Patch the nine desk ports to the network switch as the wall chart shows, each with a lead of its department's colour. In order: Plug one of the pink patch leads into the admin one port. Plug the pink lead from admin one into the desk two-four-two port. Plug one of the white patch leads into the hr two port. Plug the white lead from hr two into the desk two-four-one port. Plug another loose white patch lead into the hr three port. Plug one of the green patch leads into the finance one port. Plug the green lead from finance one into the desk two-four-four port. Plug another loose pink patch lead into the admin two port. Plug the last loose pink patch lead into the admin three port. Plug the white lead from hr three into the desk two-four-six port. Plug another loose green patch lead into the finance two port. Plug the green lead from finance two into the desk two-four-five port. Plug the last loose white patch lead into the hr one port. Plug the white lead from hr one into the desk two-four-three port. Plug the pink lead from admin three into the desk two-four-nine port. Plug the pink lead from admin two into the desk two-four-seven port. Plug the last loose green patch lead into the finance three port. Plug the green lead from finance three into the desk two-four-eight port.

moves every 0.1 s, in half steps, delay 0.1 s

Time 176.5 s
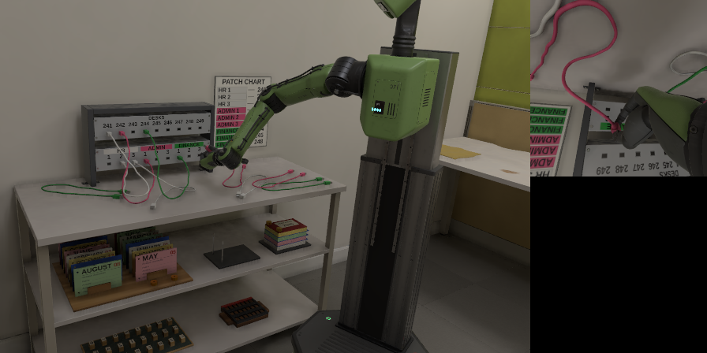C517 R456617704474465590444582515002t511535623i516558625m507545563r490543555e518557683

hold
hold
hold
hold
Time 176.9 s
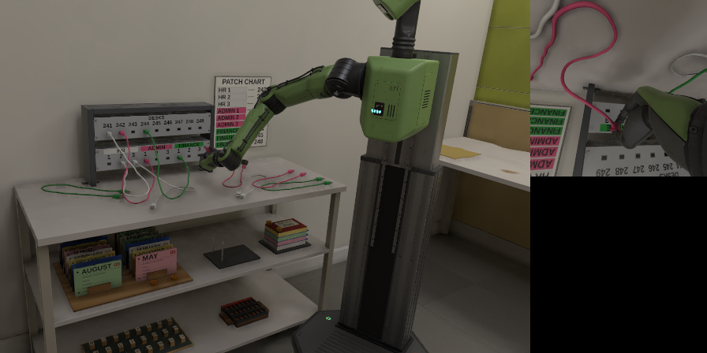C517 R456618704474465590444582515002t513534623i516558625m507545563r490543555e518558683

hold
R492502496492498508500t509532484i507468482
R484502493485496517500
R474500491479494525500
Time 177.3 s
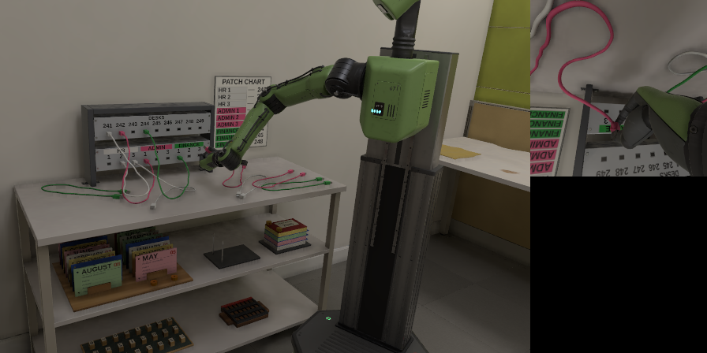C517 R455618704475468591441580512003t514534623i516558625m507545563r490543555e518558683

R467502490473492529500
R461504488466492534500t504532485
R457504486462492536500
R455502486460492536500
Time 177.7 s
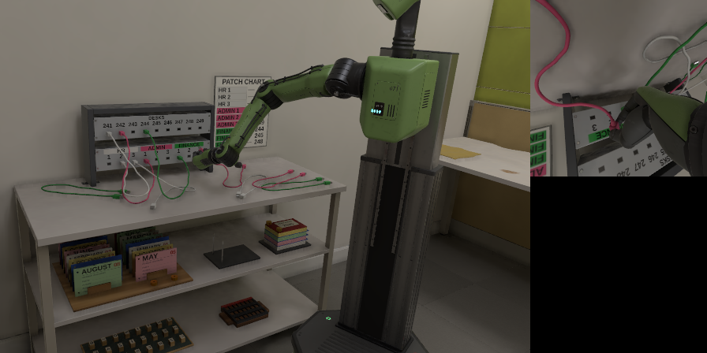C517 R448619702476482595425565493003t518534623i516558625m507545563r490543555e515553682

R455504486458492534500
R453504484456492532500
R451504485454494530500
R451504487453496526500
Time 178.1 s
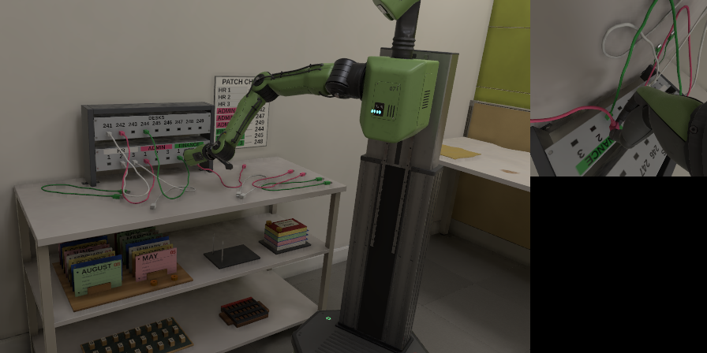C517 R438621699472506596413540472003t518534623i516558625m507545563r490543555e509546679

R451502487451498525500
R451502487449500523500
R451502489449502519500
R447502489447504515500
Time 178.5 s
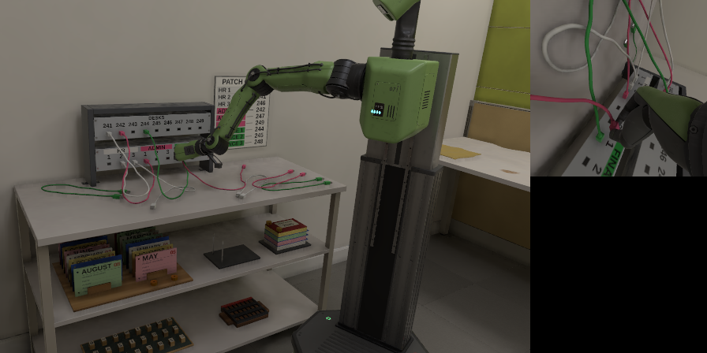C517 R427622696467534588408512462003t518534623i516558625m507545563r490543555e504540675

R445500489448504509500t502532485
R447502489460498498500e515522515
R453508490474490491500e529550527
R459512490482484493500e527558517
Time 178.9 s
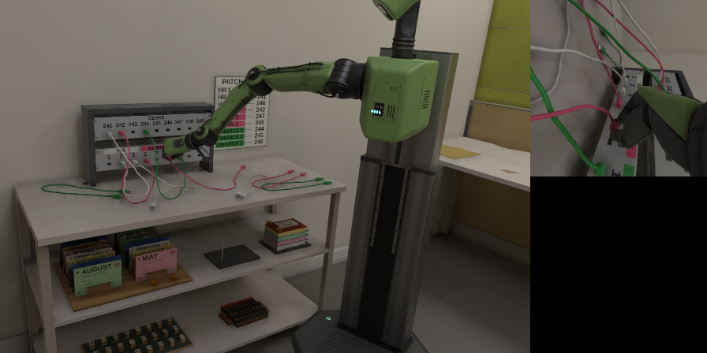C517 R416624694467559574408497461003t517534623i516558625m507545563r490543555e504540674

R463512488486482497500
R471510487488486499500
R482506491492490500500
R490502495496494500500
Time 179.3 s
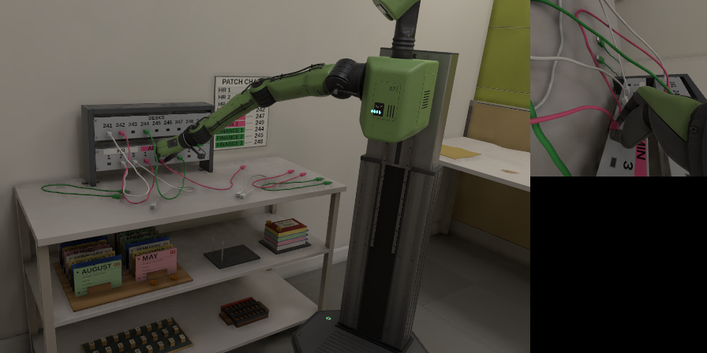C517 R410627691461567563412495452003t517534623i516558625m507545563r490543555e508551676

hold
hold
R500500500
hold
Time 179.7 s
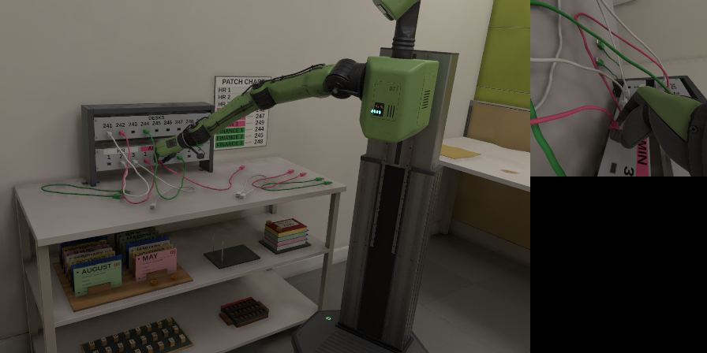C517 R409627691460568562413494450003t516534623i516558625m507545563r490543555e509553676

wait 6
R502498504508486494500
R502498508513476489500
R500498508510482491500t502532485i507467482
R498498506504492498500
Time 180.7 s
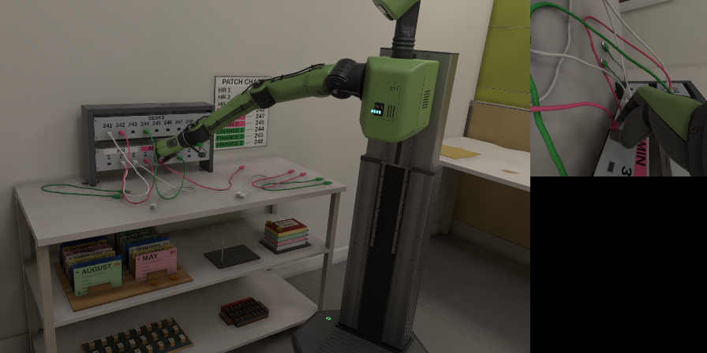C517 R409627692457566562418500443003t517534623i516558625m507545563r490543555e508552676

R496498506
R496500506500500502500
R494500508500500502500
R494500508500500502500
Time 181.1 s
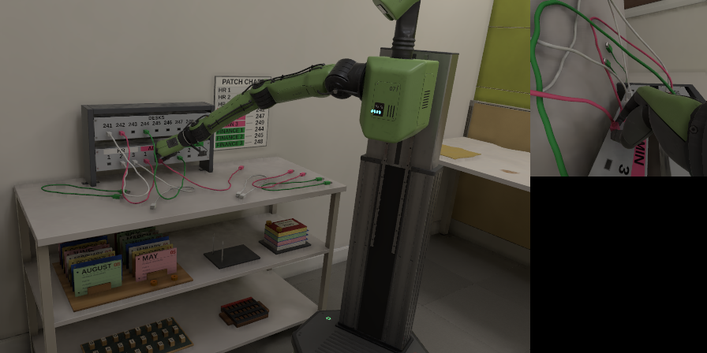C517 R408627693455565561420502440003t515534623i516558625m507545563r490543555e509553676

R496500508500500502500
R496498508
hold
hold
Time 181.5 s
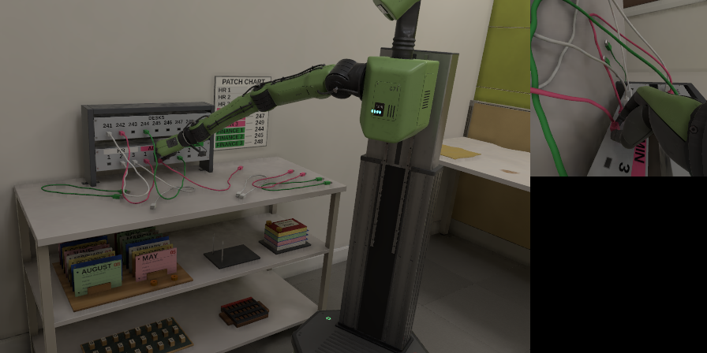C517 R407627695454565561420501440003t515534623i516558625m507545563r490543555e509555675

R498500504502500500500
R498500504
hold
R498500506500500500500
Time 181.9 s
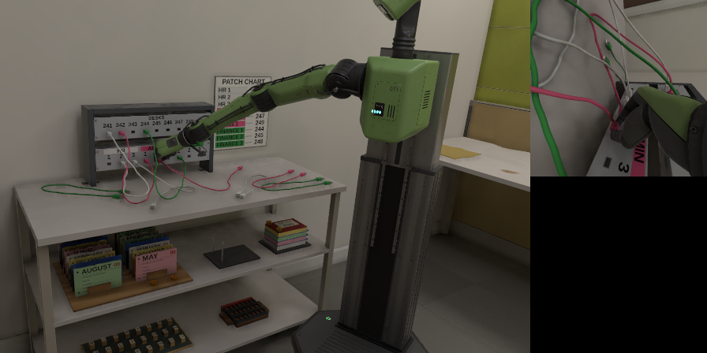C517 R407627695454564561420501440003t515534623i516558625m507545563r490543555e509555675

R495500512500500502500
R493500518
R493500522502500504500
R493500526504500504500
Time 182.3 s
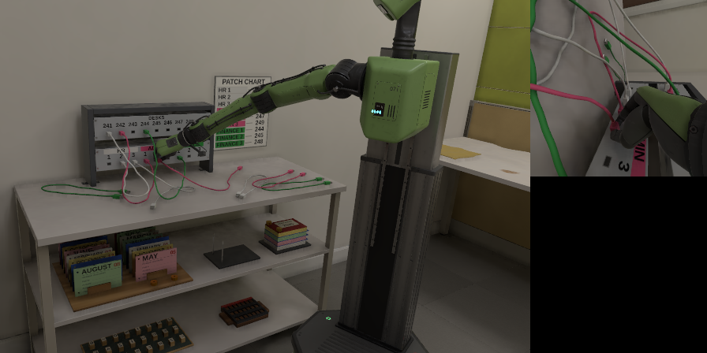C517 R407627696453564561421500439003t516534623i516558625m507545563r490543555e509557675

R492502530504502504500
R492504530504502504500
R496502530
R496504530504504502500
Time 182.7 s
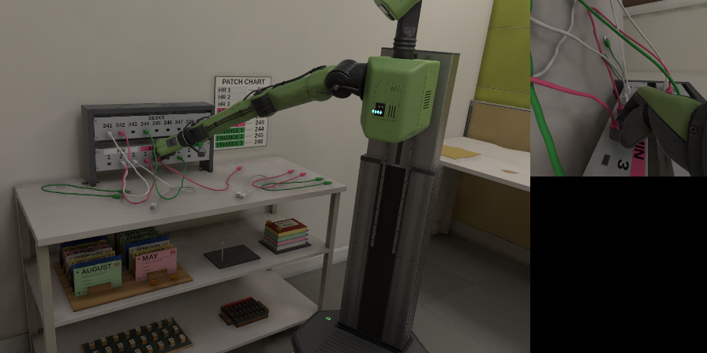C517 R405627697451562561421498438002t518535623i516558625m507545563r490543555e509561672

hold
hold
R501502510502502498500t500524490i504475488
R504502498500502496500t500509497i501491497
